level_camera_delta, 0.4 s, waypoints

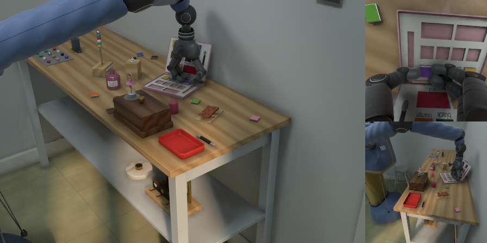R -2 700 1574, 0 100 1, -83 -1 56, 20, tips 0 -23 159, 15 20 160, -15 20 160. Base. Camera 717, -1 49 87, 100 3 0

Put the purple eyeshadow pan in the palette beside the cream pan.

R500500500500500500499t500499500i500501500m500501500 B500500500
